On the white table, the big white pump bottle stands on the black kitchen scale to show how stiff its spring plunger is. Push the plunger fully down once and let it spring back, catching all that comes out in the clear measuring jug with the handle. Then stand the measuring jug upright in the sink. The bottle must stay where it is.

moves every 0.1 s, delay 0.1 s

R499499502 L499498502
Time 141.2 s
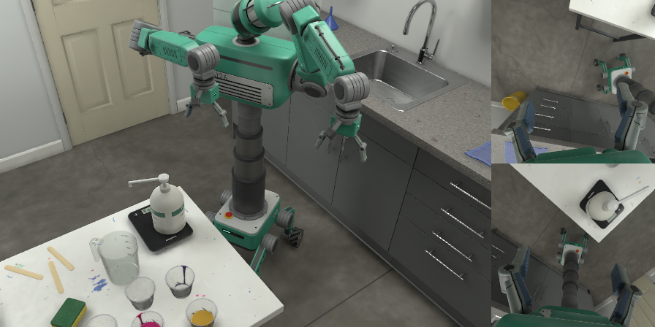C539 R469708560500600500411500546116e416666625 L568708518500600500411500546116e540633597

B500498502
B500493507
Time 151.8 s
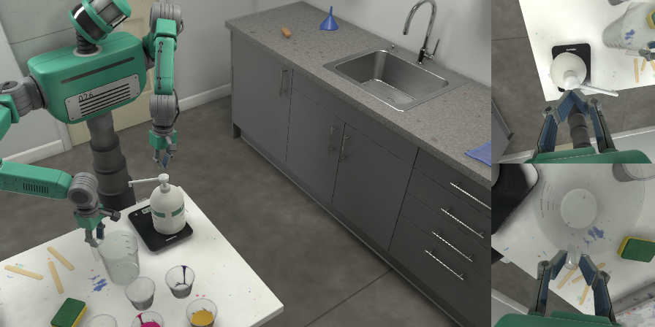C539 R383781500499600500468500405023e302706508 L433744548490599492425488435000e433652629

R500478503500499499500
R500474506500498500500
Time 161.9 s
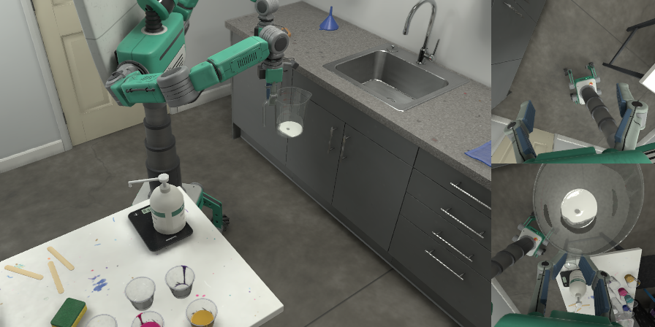C539 R527709599500600500523500403023e455674560 L523726713498599488483488402116e465631766

B558518578
B561520582
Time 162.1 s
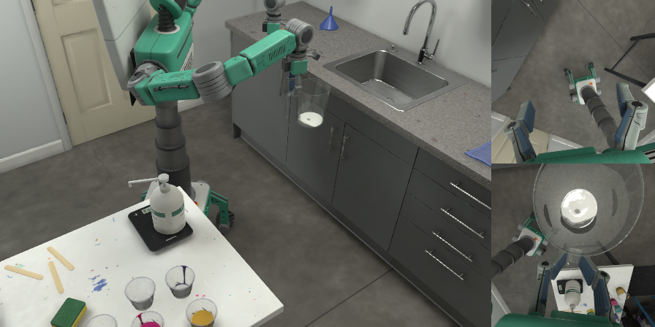C539 R548710613499600500533500406023e480675567 L532727726499599488493488401116e469631773

B562520584
B563521585
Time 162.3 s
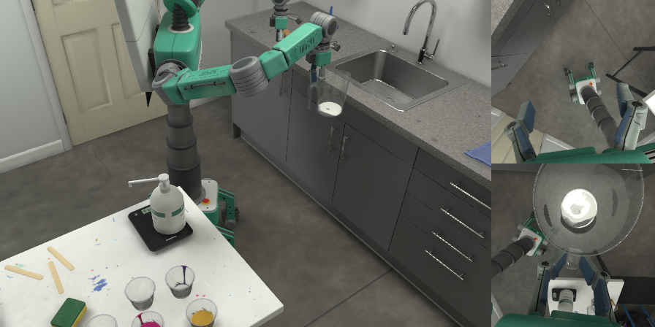C539 R570710632499600500544501410023e508675578 L540726742500599488505488401116e472631781

B562521585
B561521583
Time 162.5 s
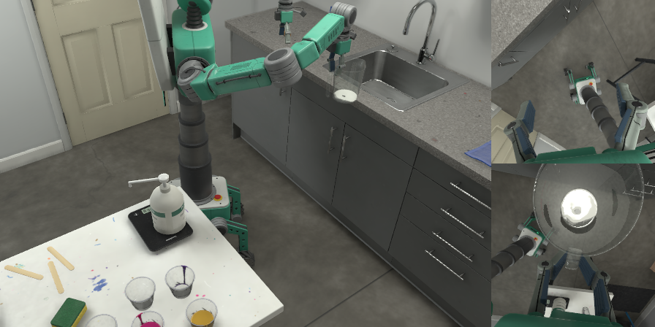C539 R590710655499600500555500416023e535674594 L547727760502599488517488402116e474631791

B560520581
B557518577
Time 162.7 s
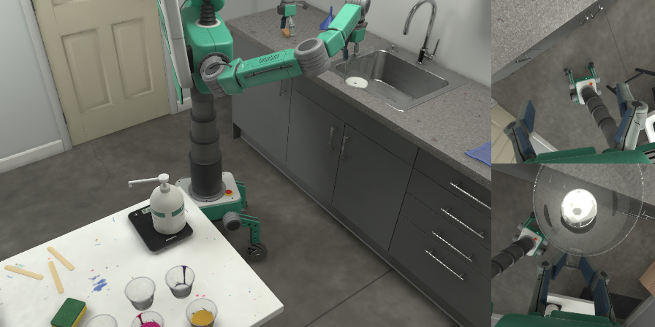C539 R606710680499600500564500424023e559674612 L551727779503599488529488405116e474631801

B554517573
R498498499 B550515567
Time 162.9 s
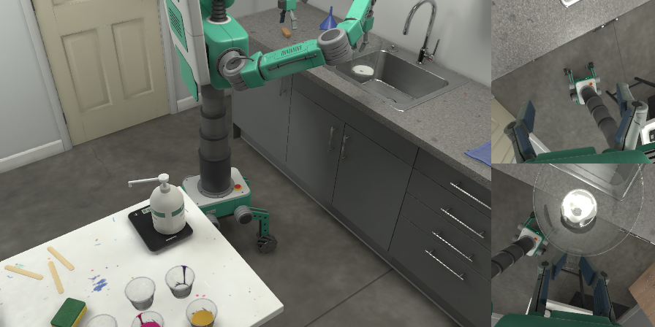C539 R618710705499600500573500431023e580674632 L552727797505599489540488409116e474631809

B545514561
B540512554
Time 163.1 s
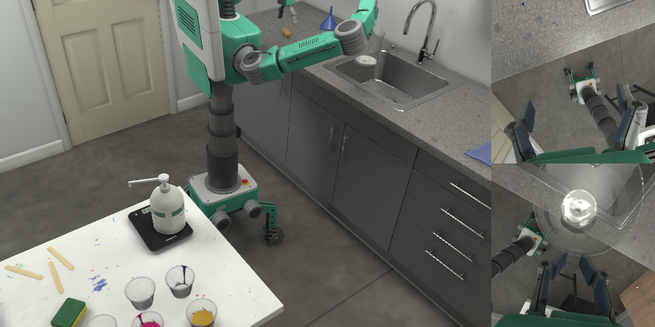C539 R627710727499600499579500439023e596675651 L552727812506599489549488413116e473631817

B533510545
B527508536
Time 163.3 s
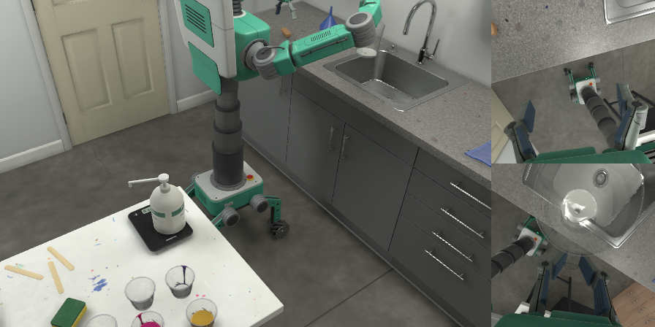C539 R633710746499600499584500446023e607675667 L551727825507599490555488418116e472631823

B520506527
B513503517
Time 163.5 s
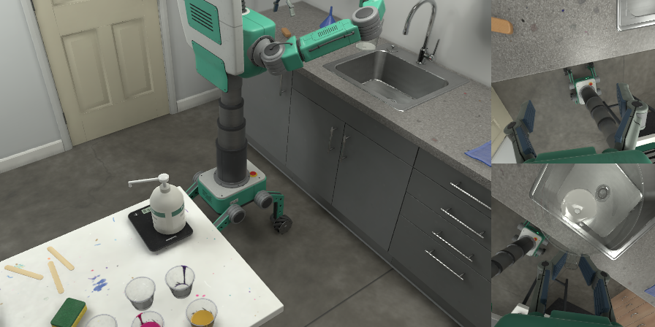C539 R635710760500600499587500450023e614675679 L549727834507599490560488421116e471631827

B506501508
hold
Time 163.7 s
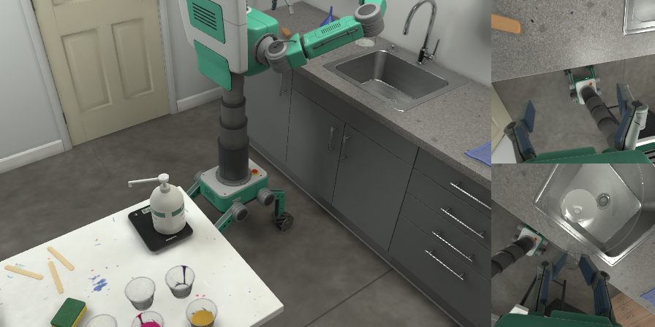C539 R636710767500600499588500453023e618675685 L548727838508599490562488423116e470631829

hold
hold
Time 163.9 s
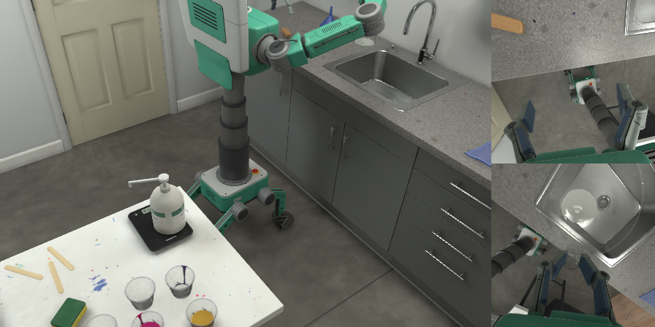C539 R636710767500600499588500453023e619675686 L548727839508599490563488423116e470631829

hold
hold
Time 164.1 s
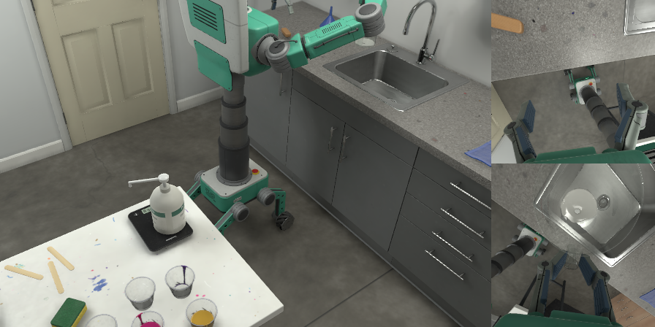C539 R636710766500600500588500453023e619675686 L548726838508599491562488423116e470631829

hold
hold
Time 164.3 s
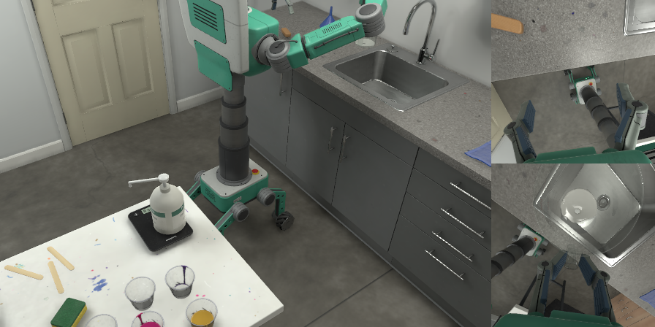C539 R637710767500600500588500453023e619675686 L548727838507599491562488423116e470631829

hold
R501503503500501500500
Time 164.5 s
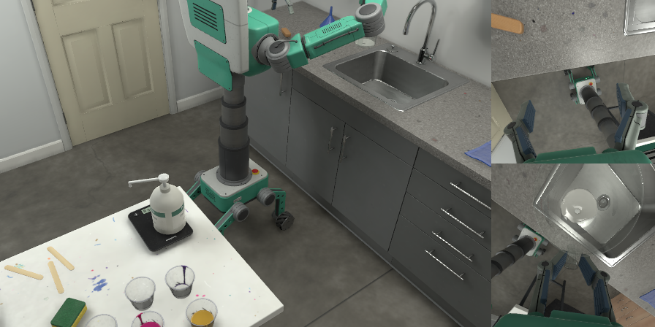C539 R636710767500600500588500453023e619675686 L548727838507599491562488423116e470631829

R504511506500503500500
R508521510500505500500
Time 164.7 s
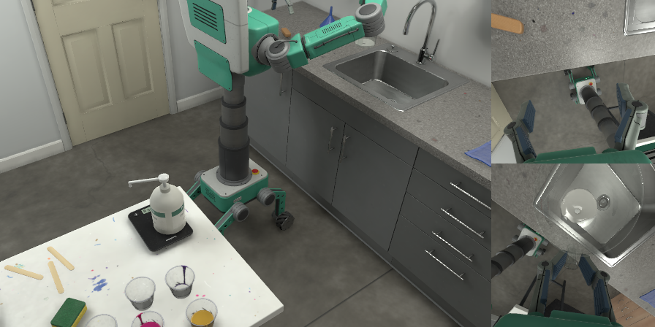C539 R637710767500600500588500453023e619675686 L548726838507599491562488423116e470631829

R511529514501507499500
R515538518501508499500
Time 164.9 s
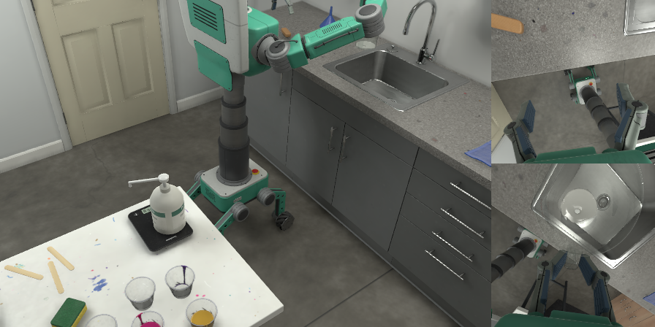C539 R639715769499600499586500450023e619677688 L548726838507599491562488423116e470631829

R517544520501510499500
R517548519500510499500
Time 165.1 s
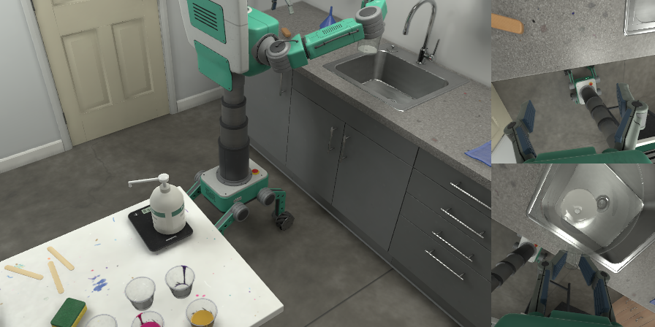C539 R642723772499600500583500445023e620680691 L548726838507599491562488423116e470631829

R515550518500510499500
R512552515501509499500
